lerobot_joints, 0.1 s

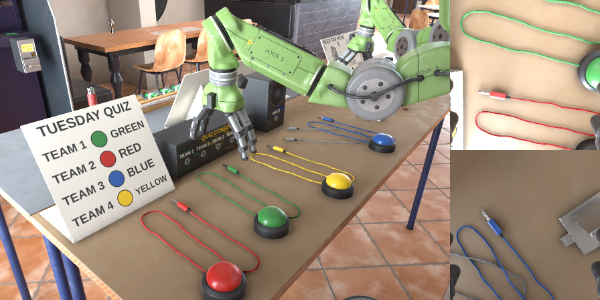R joints 43 6 53 54 135 138 -147, 469 -513 185, 15 3 -99, -57 -81 -11, 126, tips 18 -74 147, 18 74 147, -18 74 147, -18 -74 147. L joints 19 -35 87 60 60 -140 41, 436 296 187, 8 -7 -99, -99 -8 -7, 126, tips 18 74 147, 18 -74 147, -18 -74 147, -18 74 147. Torso joints 783. Base. Camera -78 876 546, 59 -68 -44, -75 -66 0
{"right_j1.pos": 42.6, "right_j2.pos": 6.0, "right_j3.pos": 53.2, "right_j4.pos": 54.1, "right_j5.pos": 135.0, "right_j6.pos": 137.7, "right_j7.pos": -147.0, "right_grip.pos": 100, "right_thumb_x.pos": 18.4, "right_thumb_y.pos": -73.8, "right_thumb_z.pos": 146.7, "right_index_x.pos": 18.4, "right_index_y.pos": 73.6, "right_index_z.pos": 146.7, "right_middle_x.pos": -18.4, "right_middle_y.pos": 73.6, "right_middle_z.pos": 146.7, "right_ring_x.pos": -18.4, "right_ring_y.pos": -73.6, "right_ring_z.pos": 146.7, "left_j1.pos": 19.3, "left_j2.pos": -35.2, "left_j3.pos": 86.8, "left_j4.pos": 60.5, "left_j5.pos": 59.5, "left_j6.pos": -140.0, "left_j7.pos": 41.1, "left_grip.pos": 100, "left_thumb_x.pos": 18.4, "left_thumb_y.pos": 74.0, "left_thumb_z.pos": 146.6, "left_index_x.pos": 18.4, "left_index_y.pos": -74.1, "left_index_z.pos": 146.5, "left_middle_x.pos": -18.4, "left_middle_y.pos": -74.1, "left_middle_z.pos": 146.5, "left_ring_x.pos": -18.4, "left_ring_y.pos": 74.1, "left_ring_z.pos": 146.5, "t1.pos": 783.3, "forward.pos": 0.0, "left.pos": 0.0, "turn_left.pos": 0.0}

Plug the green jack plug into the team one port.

{"right_j1.pos": 42.6, "right_j2.pos": 6.0, "right_j3.pos": 53.2, "right_j4.pos": 54.1, "right_j5.pos": 135.0, "right_j6.pos": 137.7, "right_j7.pos": -147.0, "right_grip.pos": 100, "right_thumb_x.pos": 18.4, "right_thumb_y.pos": -73.8, "right_thumb_z.pos": 146.7, "right_index_x.pos": 18.4, "right_index_y.pos": 73.6, "right_index_z.pos": 146.7, "right_middle_x.pos": -18.4, "right_middle_y.pos": 73.6, "right_middle_z.pos": 146.7, "right_ring_x.pos": -18.4, "right_ring_y.pos": -73.6, "right_ring_z.pos": 146.7, "left_j1.pos": 19.2, "left_j2.pos": -35.5, "left_j3.pos": 86.7, "left_j4.pos": 60.8, "left_j5.pos": 59.5, "left_j6.pos": -139.3, "left_j7.pos": 41.6, "left_grip.pos": 100, "left_thumb_x.pos": 18.4, "left_thumb_y.pos": 70.5, "left_thumb_z.pos": 146.6, "left_index_x.pos": 18.4, "left_index_y.pos": -70.6, "left_index_z.pos": 146.5, "left_middle_x.pos": -18.4, "left_middle_y.pos": -70.6, "left_middle_z.pos": 146.5, "left_ring_x.pos": -18.4, "left_ring_y.pos": 70.6, "left_ring_z.pos": 146.5, "t1.pos": 783.3, "forward.pos": 0.0, "left.pos": 0.0, "turn_left.pos": 0.0}
